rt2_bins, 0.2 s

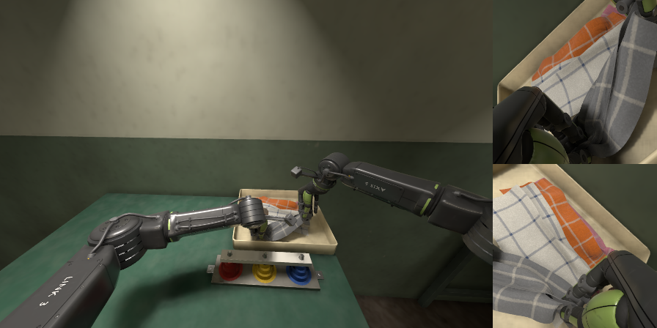R 576 -188 885, -30 6 -95, 95 14 -29, 0, tips 18 42 125, 22 54 127, 7 53 127, -12 47 122, -28 49 110. L 549 -36 819, 4 -3 -100, -98 17 -4, 0, tips 17 -32 124, 21 -48 125, 5 -46 124, -12 -47 122, -27 -49 109. Base. Camera 114 2 1308, 90 4 -44, 4 -100 0

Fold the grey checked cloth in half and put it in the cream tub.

0 129 127 131 130 127 128 255 128 128 128 128 128 128 128 128 128 128 128 128 128 128 128 129 129 133 128 129 128 255 128 128 128 128 128 128 128 128 128 128 128 128 128 128 128 128 128 128
